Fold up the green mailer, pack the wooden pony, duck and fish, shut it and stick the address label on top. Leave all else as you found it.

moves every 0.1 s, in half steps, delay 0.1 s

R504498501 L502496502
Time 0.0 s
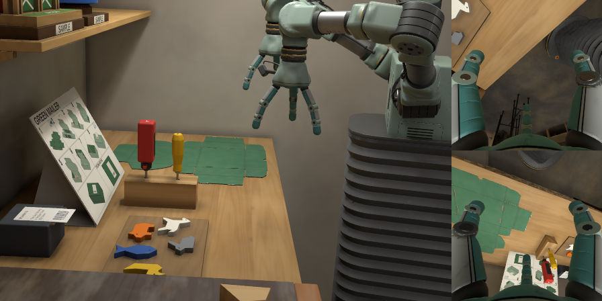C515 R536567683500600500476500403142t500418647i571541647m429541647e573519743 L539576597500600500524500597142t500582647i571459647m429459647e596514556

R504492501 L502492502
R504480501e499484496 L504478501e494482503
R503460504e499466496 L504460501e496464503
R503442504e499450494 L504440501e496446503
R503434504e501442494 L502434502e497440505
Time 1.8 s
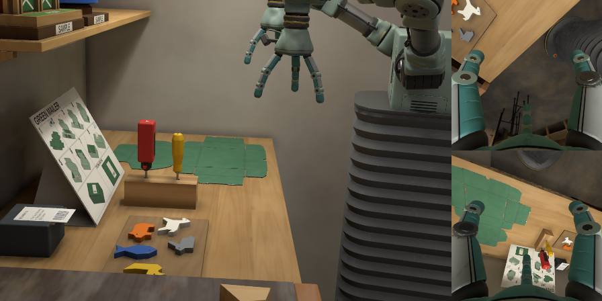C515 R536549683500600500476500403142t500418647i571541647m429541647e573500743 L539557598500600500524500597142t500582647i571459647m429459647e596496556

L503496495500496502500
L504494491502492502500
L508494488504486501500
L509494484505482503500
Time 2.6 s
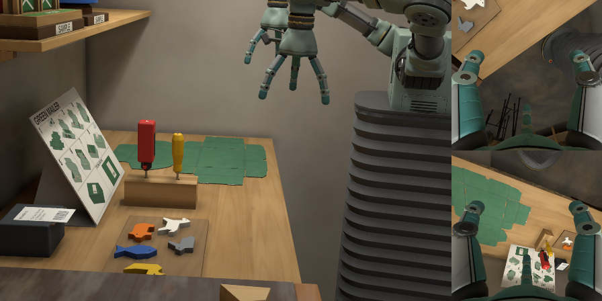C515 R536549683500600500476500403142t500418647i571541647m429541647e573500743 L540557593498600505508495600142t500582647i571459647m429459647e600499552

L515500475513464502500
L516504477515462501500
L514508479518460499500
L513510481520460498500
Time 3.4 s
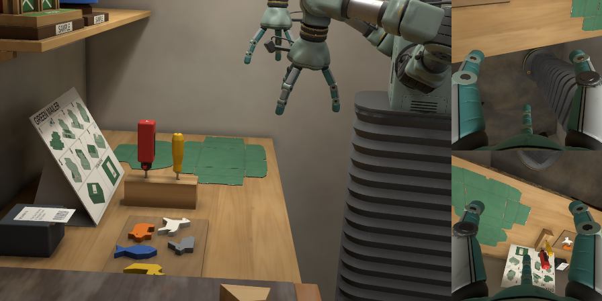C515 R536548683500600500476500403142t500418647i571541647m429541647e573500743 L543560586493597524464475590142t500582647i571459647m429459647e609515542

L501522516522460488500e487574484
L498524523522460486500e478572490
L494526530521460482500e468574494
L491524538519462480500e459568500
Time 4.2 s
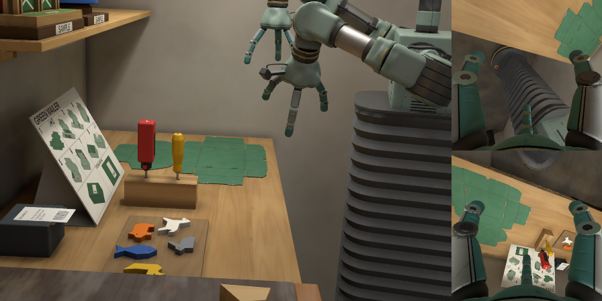C515 R536549683500600500476500403142t500418647i571541647m429541647e573500743 L540568597495591542423470556142t500582647i571459647m429459647e602538539

L482502567504468479500e427532524
Re499500494 L483496569500468480500e426518529
Re501500494 L483490572496468480500e423506533
Re501502496 L485488568492470481500e427494534
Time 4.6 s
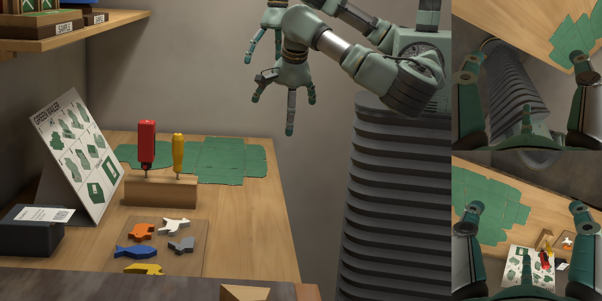C515 R536548683500600500476500403142t500418647i571541647m429541647e573500743 L537569608499590543411480540142t500582647i571459647m429459647e591544543

L488484563489470484500e432486538
L487480560486468489500e436478539
L490478555484468491500e442468538
L491478551482468493500e444464539
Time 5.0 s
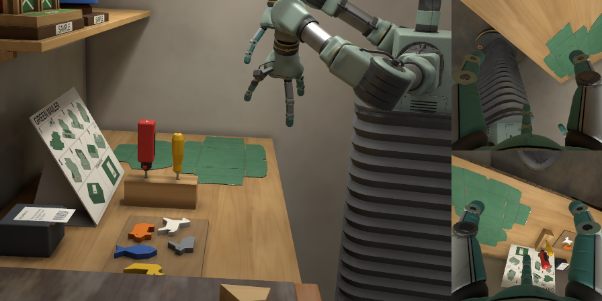C515 R536548683500600500476500403142t500418647i571541647m429541647e573499743 L534567618500593537403490524142t500582647i571459647m429459647e580542549

L493476546481466496500e450458538
L493476540479466498500e456454537
L494476534480466500500e462452536
L495476527480466502500e470450532
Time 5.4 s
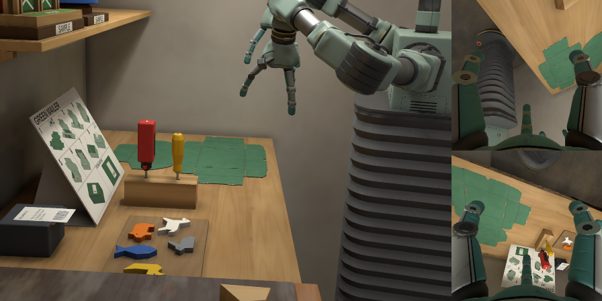C515 R536548683500600500476500403142t500418647i571541647m429541647e573500743 L533564625496597526400495505142t500582647i571459647m429459647e571535555

L494476524483468505500e475450531
L496478519485470507500e481454528
L497480515485472507500e485458525
L498480513487474507500e486464523
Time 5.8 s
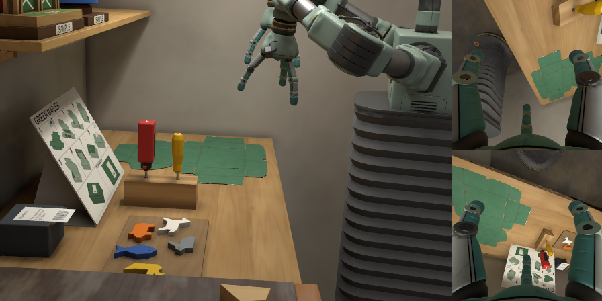C515 R536548683500600500476500403142t500418647i571541647m429541647e573499743 L531561629490598515401492487142t500582647i571459647m429459647e567526560

L500480508489478506500e490466520
L499482506491482506500e493472516
L501486504493486505500e496476513
L501490504495490505500
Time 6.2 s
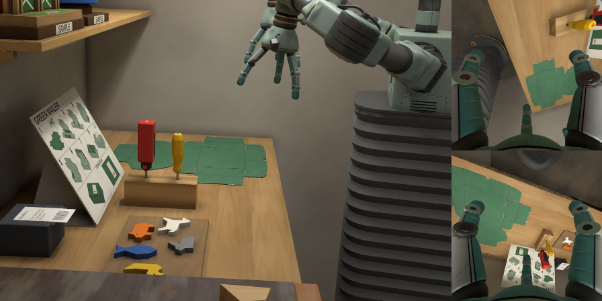C515 R536548683500600500476500403142t500418647i571541647m429541647e573499743 L530558629485599507404487475142t500582647i571459647m429459647e565520564

hold
hold
hold
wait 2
L505494503
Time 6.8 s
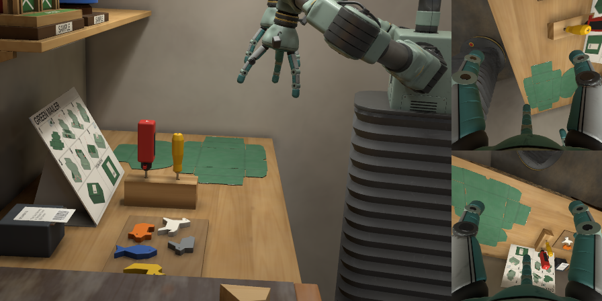C515 R536548683500600500476500403142t500418647i571541647m429541647e573499743 L530557630483598505405485472142t500582647i571459647m429459647e565518565

L507494505
hold
hold
hold
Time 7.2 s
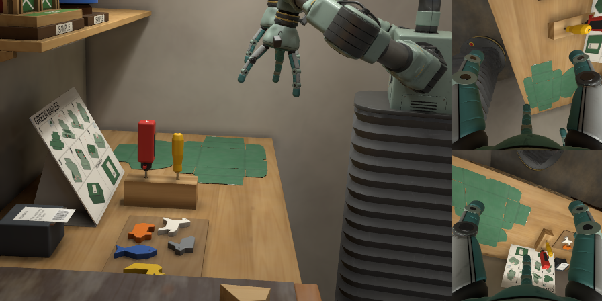C515 R536548683500600500476500403142t500418647i571541647m429541647e573499743 L530557630483598505405485472142t500582647i571459647m429459647e565518565

hold
B502506494
B505517482
B510530469
B514541459
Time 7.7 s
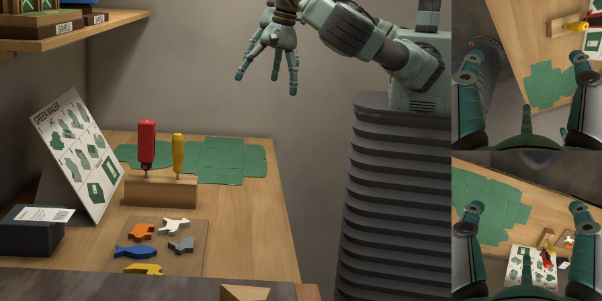C515 R535548684500600499472499404142t500418647i571541647m429541647e573500741 L527556632483598505404485476142t500582647i571459647m429459647e561518564

B517548452
B517550449
B517548450
B515542455
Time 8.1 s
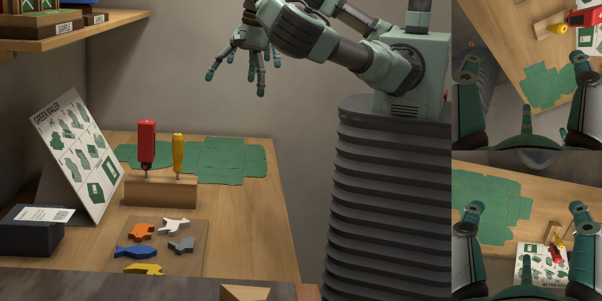C515 R523549680501600500459501409142t500418647i571541647m429541647e571500734 L507557629485599508402486489142t500582647i571459647m429459647e535518560

B512533465
B507521477
B503509490
hold
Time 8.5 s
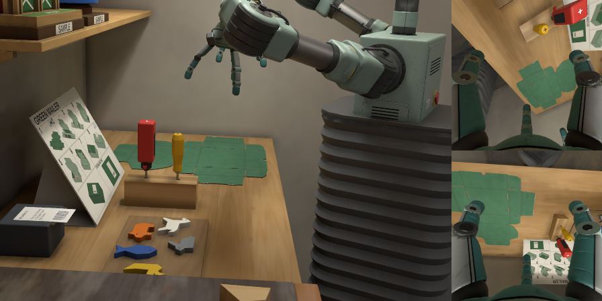C515 R517549682501600500451500413142t500418647i571541647m429541647e570499731 L496557633485599509401485499142t500582647i571459647m429459647e514517561

hold
hold
L497500496500498500500
hold
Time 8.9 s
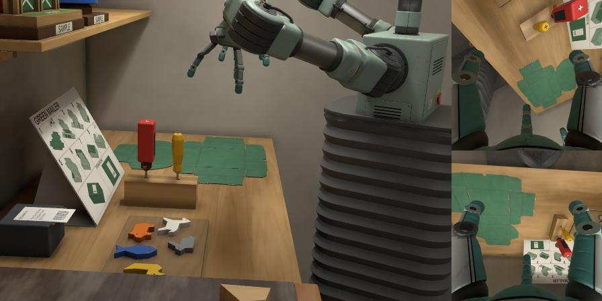C515 R519548683500600500451500413142t500418647i571541647m429541647e569499730 L498556633485598509401485499142t500582647i571459647m429459647e514518561

hold
hold
hold
L507494503
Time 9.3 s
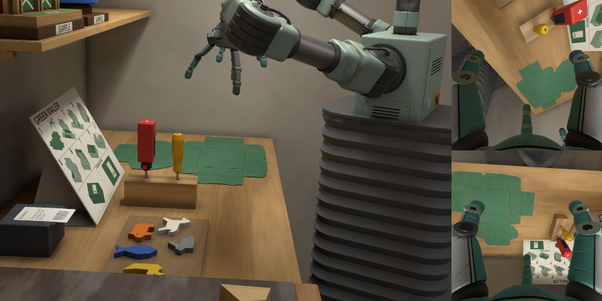C515 R517549682500600500451500413142t500418647i571541647m429541647e569500730 L497557632485598509401485498142t500582647i571459647m429459647e513518561

hold
hold
hold
hold
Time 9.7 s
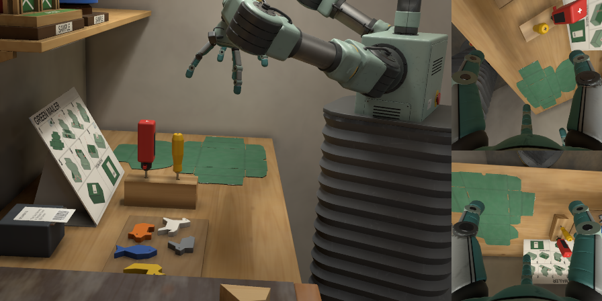C515 R518548682500600500451500413142t500418647i571541647m429541647e569499730 L497557633485598509401485498142t500582647i571459647m429459647e513518561

hold
hold
hold
hold
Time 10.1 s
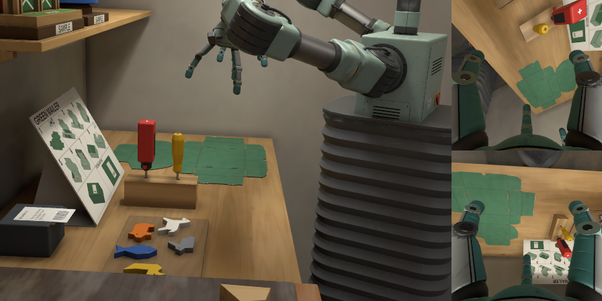C515 R517548682500600500451500413142t500418647i571541647m429541647e569499730 L497557633485598509401485498142t500582647i571459647m429459647e513518561

hold
hold
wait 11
R507510517498490500500t500503501i497498501m503498501 L508508511500502500500t500497501i496502502m504502502
R508524533498478500500t500509503i489494504m511494504 L514520520500504500500t500491503i488507504m512507504
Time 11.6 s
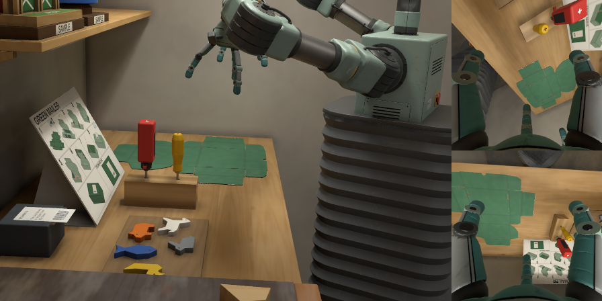C515 R518548682500600500451500413142t500418647i571541647m429541647e569499730 L497557633485598509401485498142t500582647i571459647m429459647e513518561

R510540553496466501500t500504501i497498501m503498501 L518536531502508500500t500496501i497502501m503502501
R513550565496458501500t500510503i486492504m514492504 L522544539502510498500t500490503i487508504m513508504
R512556571494452503500t500498498i503502498m497502498 L523550542502510498500t500502498i503498497m497498497
R514558571494450503500t500499498i502501497m498501497 L524550542502510498500t500501498i503498497m497498497
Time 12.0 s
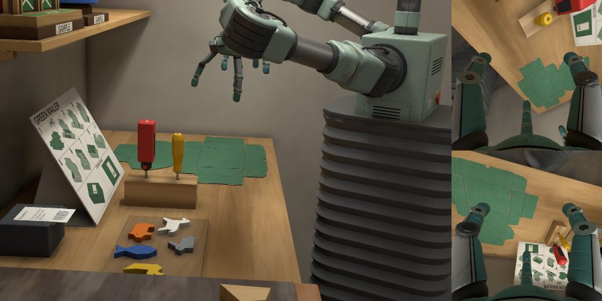C515 R519556691500600498469498405125t500427650i560535650m440535650e571503738 L500563638486599510401486502126t500573649i561465650m439465650e511520563

R514558571494450503500t500498497 L524552542504510499500t500501497i505497496m495497496
R514556571494450503500t500503499i500500498m500500498 L524552542504510499500t500496499i500500498m500500498
R514556571496450503500t500506499i498499499m502499499 L524552542504510499500t500494499i497502499m503502499
R512556571497450505500t500506500i496498500m504498500 L523550542502510498500t500494500i496502500m504502500
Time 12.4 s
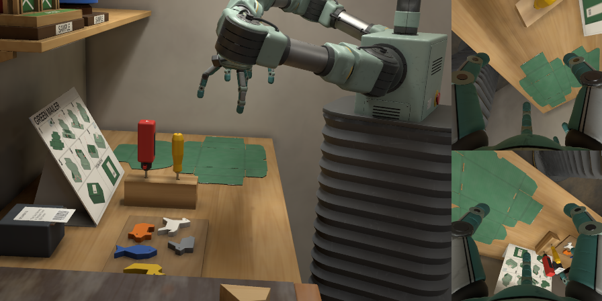C515 R520566703499600494498494400130t500427647i564537647m436537647e575510750 L503572645487598512401486508130t500572647i564463647m436463647e508524568

R512558571497450505500i496498500m504498500 L523550542502510498500i495503500m505503500
R512558573495452505500t500502500i496498500m504498500 L523552542502510498500i495503500m505503500
R514558571495452505500i496498500m504498500 L524552542504510499500i495503500m505503500
R514558571495452505500t500505500i496497500m504497500 L524552542504510499500t500495500i495503500m505503500
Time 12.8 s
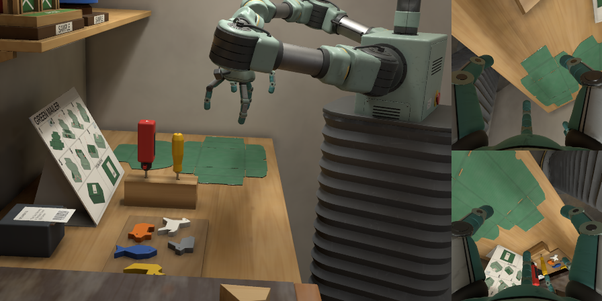C515 R522576715499600492528492404120t500432647i559534647m441534647e580517759 L507582652490599514402488513118t500567647i558467646m442467646e504529574

R514558571495450505500t500503500i496497500m504497500 L524550542504510499500t500498500i495503500m505503500
R514558571495450507500t500506500i496497500m504497500 L522550541504512499500t500494500i495503500m505503500
R512558573497450507500t500507500i496498500m504498500 L522552541502510500500t500497500
R512558571497450507500t500505500i495498500m505498500 L523552542502510500500t500491500i486508500m514508500
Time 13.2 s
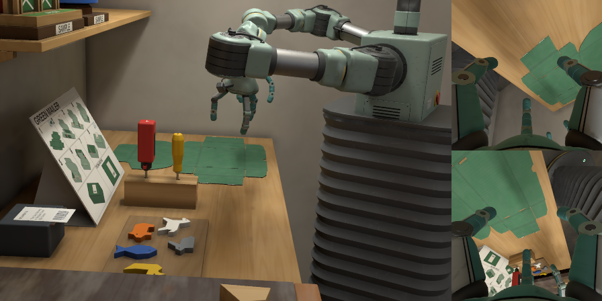C515 R524588728499599488557491419107t500439647i554531647m446531647e587526769 L511592660491598516403488520105t500562647i552470646m448470646e501536582

R512556571497452507500t500506500i495498500m505498500 L524552542504510499500t500499500i497502500m503502500
R514558571496452509500i496497500m504497500 L524552542504510499500t500495500i496502500m504502500
R512556571496452509500t500506500i496497500m504497500 L522552541504510499500t500499500i495503500m505503500
R514558571496450509500i496497500m504497500 L522550541502510500500t500489500i482510498m518510498
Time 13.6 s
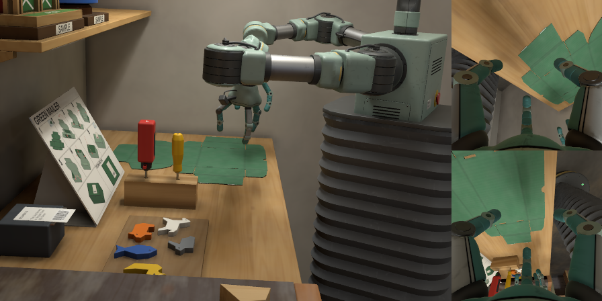C515 R525597739498599485576492436096t500445647i549528647m451528647e591530773 L514600667493598518404488525092t500557647i545474646m455474646e500541587

R512556571496450509500t500505500i495498500m505498500 L522550541504510499500t500496500i498501500m502501500
R512558571496450509500i495498500m505498500 L522552541504510499500t500496499i501500500m499500500e496534544
R512558571496452511500i495498500m505498500 L522552541504510499500t500496500
R511558569498452511500t500504500i496497500m504497500 L522552541504510499500t500495500i499501499m501501499
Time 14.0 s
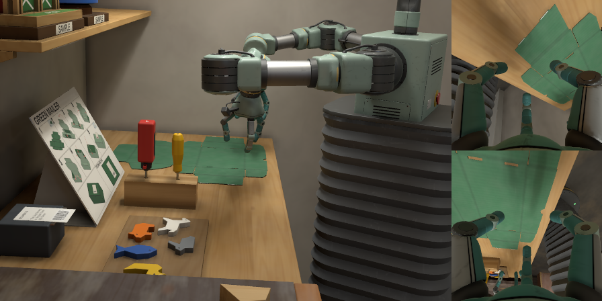C515 R527607751498598482592495461084t500450647i544526647m456526646e596536777 L517609674494598520405488531078t500551646i539478646m461478646e499547595

R511556569498452511500t500505500i496497500m504497500 L522552541504510499500t500495500
R511556569498450511500t500505500i496497499m504497499 L522552541504512499500t500495499i496502496m504502496
R511558569496450513500t500505498i496498498m504497498 L522552541504510499500t500495498
R511558569496450513500t500505495i496498496m504498496 L522550541504510499500t500495495i495502494m505502494
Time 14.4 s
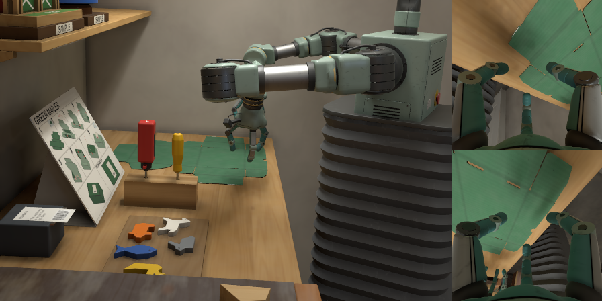C515 R528617763498598479599500488073t500456647i539522646m461522646e599542779 L521619681496597522408488536069t500544646i536479644m464480644e499553602

R513558569496452513500t500505494i495497494m505497494 L522550541504510499500t500495494
R513556569498452513500t500504494i496497494m504498494 L522550539504510501500t500495495i496502495m504502495
R513552565498454513500t500505494i496498494m504498494 L521548537504510501500t500494495i498501499m502501499
R509548559498458511500t500507498i493496499m507496499 L519544533502508502500t500493499i492505498m508505498
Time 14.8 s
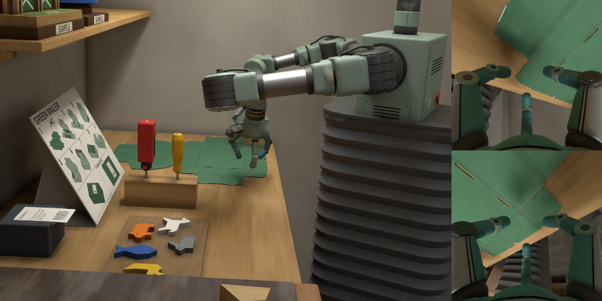C515 R530627775497597476598507517059t500462639i532518639m468519639e600549779 L524628688498597524410488541057t500537639i531482638m469482638e500560608

R507538546498466509500t500514496i483490495m517490495 L515534526502506500500t500501500i499501497m501501497
R506526531499476506500t500500499i499500497m501500497 L512524518502506500500t500500497
Rt500500499i500500499m500500499 L506512509t500495498i494504497m506504497
R503502506501494504500t500495499i506504497m494503497 L504504501t500500499i502499500m498499500
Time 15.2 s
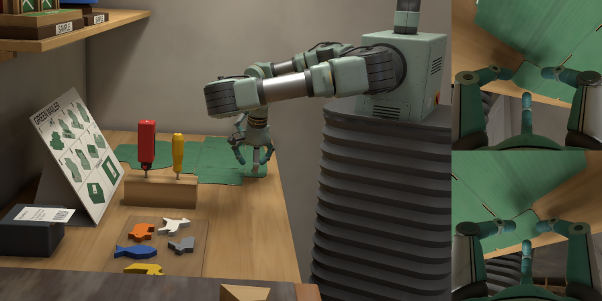C515 R531634783497597474593512535040t500470636i524514635m476514635e598555778 L527634693499597525412487545050t500534637i528484635m472484635e501565613

Rt500497499i505503500m495502500 Lt500501499
Ri504502500m496502500 L502498498
Lt500501499i502499500m498499500
hold
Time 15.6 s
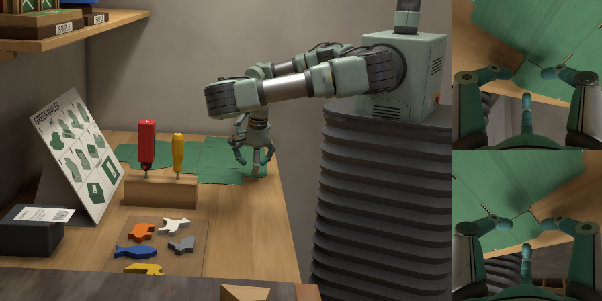C515 R531634784496597474592514536052t500466635i529517635m471516635e598555778 L527634693499597526412487545052t500534635i529483635m470483635e501566614

hold
R503496495
R505494493 L499498496
hold
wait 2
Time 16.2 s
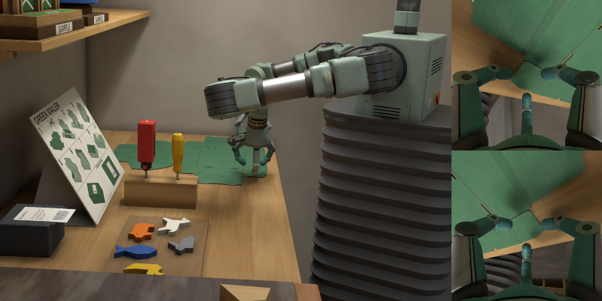C515 R532634784496597474592513536052t500466635i530517635m470517635e598555778 L527634693499597526412487545052t500534635i530483635m470483635e501566614

R505510495 L504512497
R507524495 L506526501
R508528490 L507530505
R506520487 L504520509
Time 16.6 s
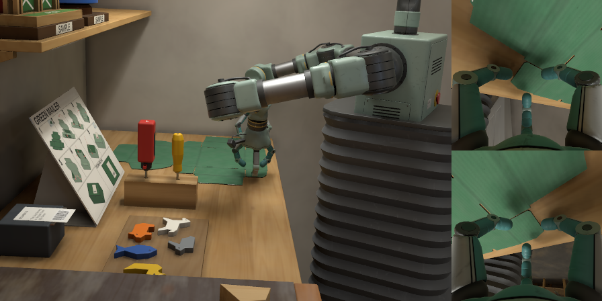C515 R532636783496597474592513536052t500466635i530517635m470517635e599556778 L527636693499597526412487545052t500534635i530483635m470483635e502567614

R502508481 L503510514
R502504479 L501504516
R502500479 L503500516
R502498481 L503498514
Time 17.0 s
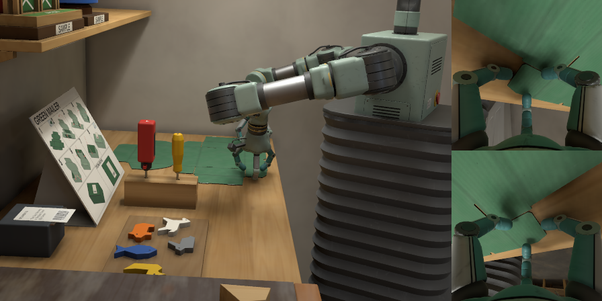C515 R532639781496597474592513536052t500466635i530517635m470517635e599558778 L527639696499597526412487545052t500534635i529483635m470483635e503570616

R501490485 L502492508
R500484490 L501486504
R500480492498500498500 L500480502504500501500i499500501
R503478493496502499500i497499499 L500478500i498501500
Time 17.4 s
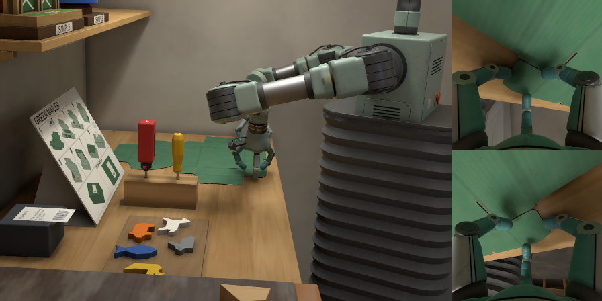C515 R532638779496597474592513536054t500466635i532518636m470517635e600557778 L527639698499597525412487545054t500534635i532482635m470483635e503569618

R504482491 L499482496504502501500i496501500
R508486488498504500500i495498499 L499488494i495502499
R513492483500506500500 L496492489502506500500
R518494476500508500500 L493494483502508500500i494503498
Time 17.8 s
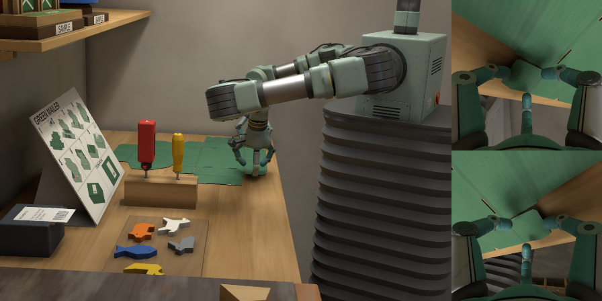C515 R533636778496596473593513535054t500466635i532518636m470517635e600556779 L527636697499596527412486546055t500534635i532481636m470483635e502568617

R524496467498512500500i494497498 L489496476502512500500
R529494460498516500500 L486496468502516500500
R536496452498518500500i493497498 L483496463502518500500i493504497
R538496446498520500500 L480496461502520500500
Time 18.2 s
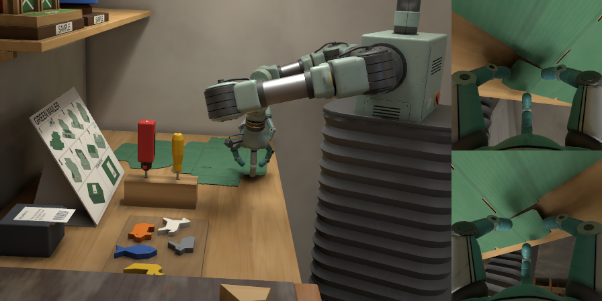C515 R536635775494596473595514529054t500466635i532518636m470517635e606555782 L525636694501596528415486551054t500534635i532481636m470483635e501567612

R541496439498522500500i493497498 L478496459502524500500i493504497e494482456
R540496435498524500500i492497497 L476496458502524500500
R542496433498526500500i492496497 L474496458502526500500i493504498
R540494433498526500500i491496497 L474496460502524500500i492504498
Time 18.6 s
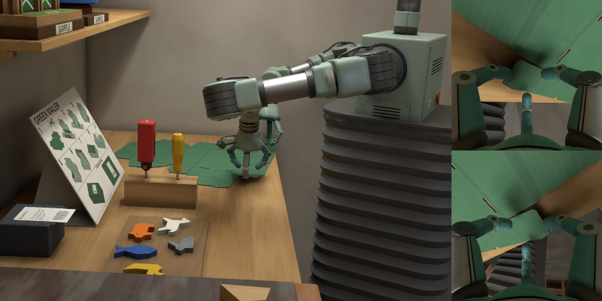C515 R542635766491596474598514517054t500466635i532518636m470517635e614555785 L521635687504596528422486561054t500534635i531482635m470483635e500564604

R538494434498524502500 L475496464502524500500
R534496434498522502500 L475496466502524500500
R533496437498520500500 L478496470502522500500
R527498442498518500500i491496497 L481496473502520500500
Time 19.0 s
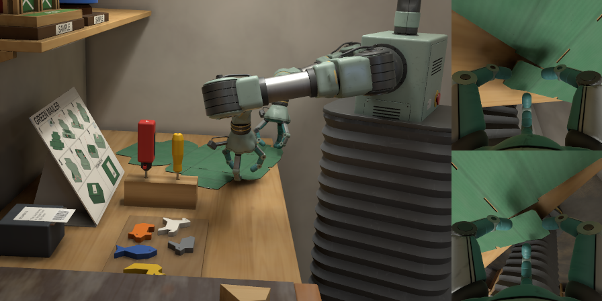C515 R548635756487596475599515503053t500466635i531518635m470517635e621555787 L517635681509596527431486571053t500534635i530482635m470483635e500562597

R523498451498516500500 L484496479502516500500i492504497
R518498458498514500500i490496497 L489496484502514500500
R512496467498510500500 L492496489502510500500
R508496476498506500500 L497496493
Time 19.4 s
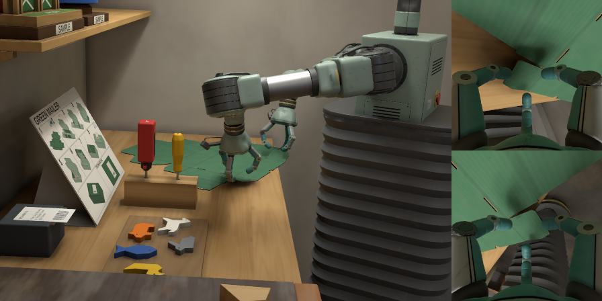C515 R553635748484596476599514493053t500466635i531518635m470517635e624556787 L513635676511596527439486578053t500534635i530483635m470483635e500560593

R503488483496504503500 L500490498502504500500i492504498
R499480486 L505482503504502497500
R495470485493502505500i490495498 L508470511507502497500
R492464481491500508500 L511462514511500496500i491505498
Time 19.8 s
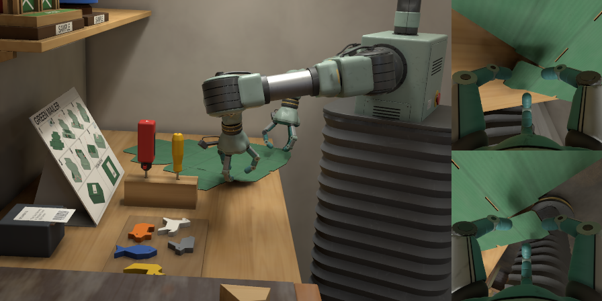C515 R554633746483596476598515490053t500466635i530518635m470517635e625556788 L512634675512596527441485580053t500534635i530483635m470483635e500559591

R490460478489500508500 L514460520511500496500
R486460472489500508500 L519462523513500493500
R483464467489500508500e489494498 L520464531513500493500
R480468461487500509500e485496497 L523468536513500493500
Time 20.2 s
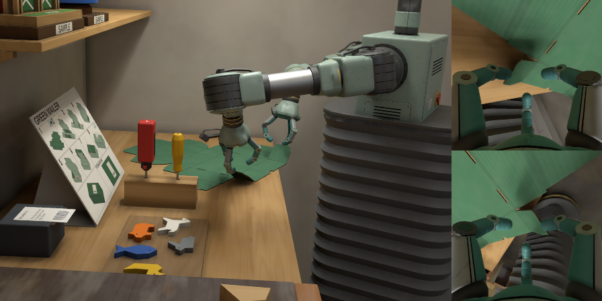C515 R552627743480594472598518489051t500466635i528516634m470517635e626554788 L514627678514594532441482579052t500534635i529483634m470483635e500558590

R475474454485498509500i496498501 L527474544515500493500
R474482450485500509500i501501502 L532482549515500493500i499501502
R469494443i504502503 L535496556i503500503
R467508437495500505500i507503504 L538510562i507498504
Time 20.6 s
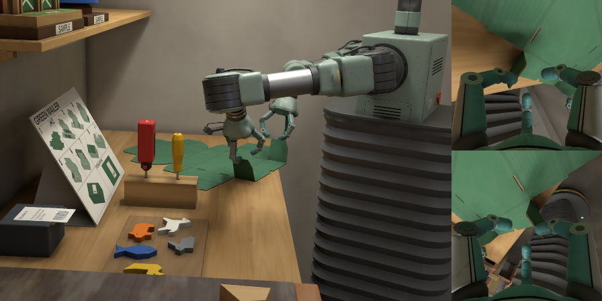C515 R548622736476590465597521488045t500466635i519512631m470517635e624554788 L518622684517591539440478577045t500534635i519487631m470483635e500558592

R467524435i509504505 L538526560i509497505
R468538441i512506506 L533540555i512495506
R472542452i508504503 L529542545i508497503
R480544461i506503501 L525544536502500500500i506497502e507528546
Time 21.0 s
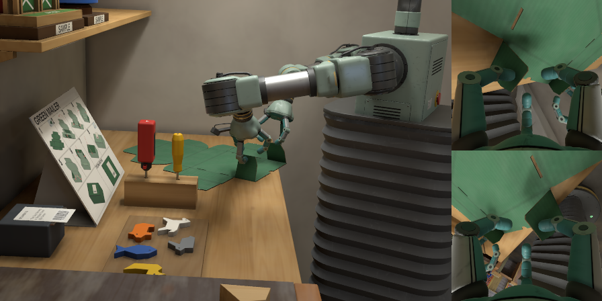C515 R543625726474589463597523487050t500466635i527516635m470517635e616558785 L523625695519589541440478577050t500534635i527485635m470483635e500562602

R488542468 L521542524i504498501e508530531
R492536477i502501500 L516534517e507524523
R498504492 L505504503i501499500
R508470509i499500500 L496470489
